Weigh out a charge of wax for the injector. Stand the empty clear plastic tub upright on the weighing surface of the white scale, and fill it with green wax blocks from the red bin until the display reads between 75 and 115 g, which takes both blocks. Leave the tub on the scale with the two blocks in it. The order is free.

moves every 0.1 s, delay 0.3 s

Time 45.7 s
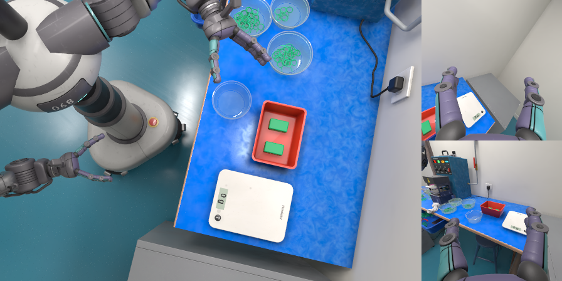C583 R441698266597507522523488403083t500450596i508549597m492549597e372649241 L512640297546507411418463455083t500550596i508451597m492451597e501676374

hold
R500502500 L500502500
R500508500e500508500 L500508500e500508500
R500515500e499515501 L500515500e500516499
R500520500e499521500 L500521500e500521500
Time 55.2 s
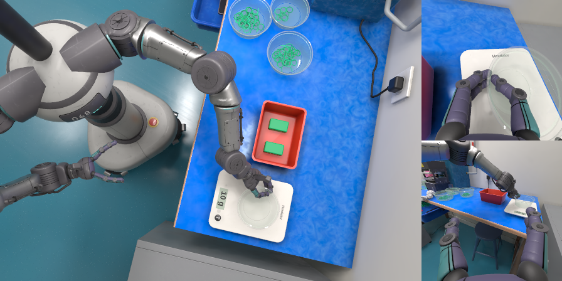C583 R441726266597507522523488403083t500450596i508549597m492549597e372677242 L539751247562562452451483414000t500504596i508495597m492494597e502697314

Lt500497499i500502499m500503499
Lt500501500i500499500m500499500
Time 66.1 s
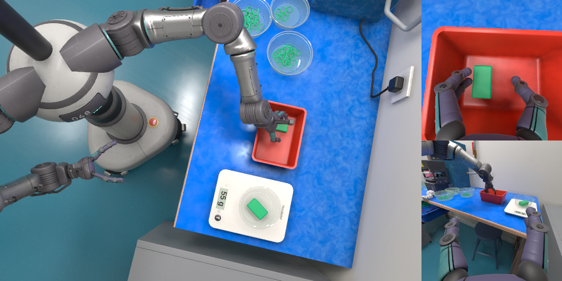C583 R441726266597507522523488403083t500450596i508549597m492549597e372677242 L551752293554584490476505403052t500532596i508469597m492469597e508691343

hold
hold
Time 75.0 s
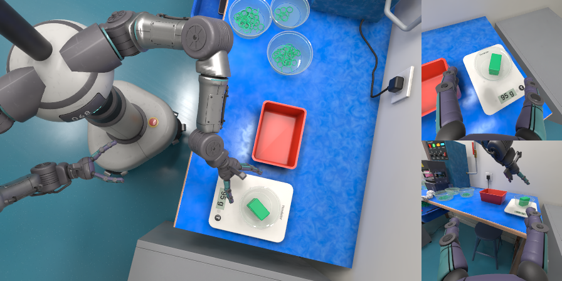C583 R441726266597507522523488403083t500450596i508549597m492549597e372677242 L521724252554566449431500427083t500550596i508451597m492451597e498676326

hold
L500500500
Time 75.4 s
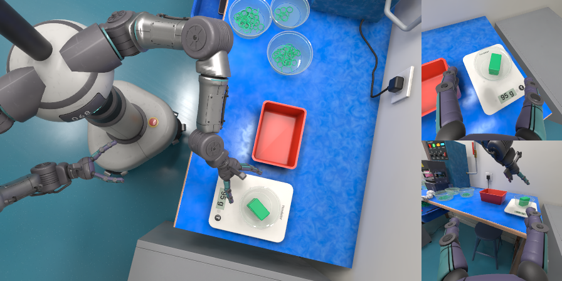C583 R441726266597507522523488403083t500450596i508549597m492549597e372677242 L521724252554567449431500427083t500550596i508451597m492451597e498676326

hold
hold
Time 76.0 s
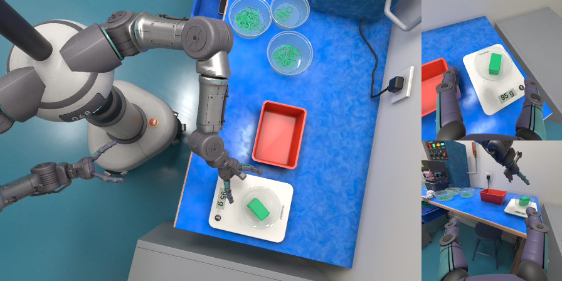C583 R441726266597507522523488403083t500450596i508549597m492549597e372677242 L521724251554567449431500427083t500550596i508451597m492451597e498676325

hold
hold
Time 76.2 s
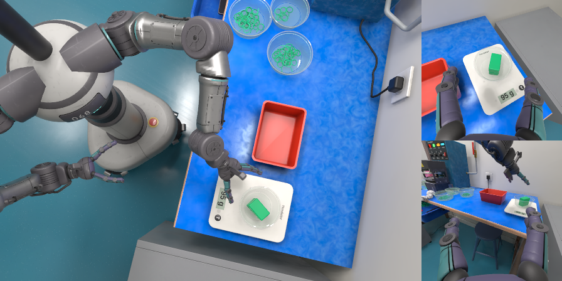C583 R441726266597507522523488403083t500450596i508549597m492549597e372677242 L521724251554567449431500427083t500550596i508451597m492451597e498676325

hold
hold
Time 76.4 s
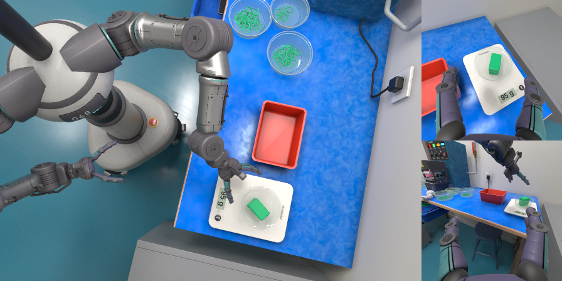C583 R441726266597507522523488403083t500450596i508549597m492549597e372677242 L521724251554567449431500427083t500550596i508451597m492451597e498676325

done
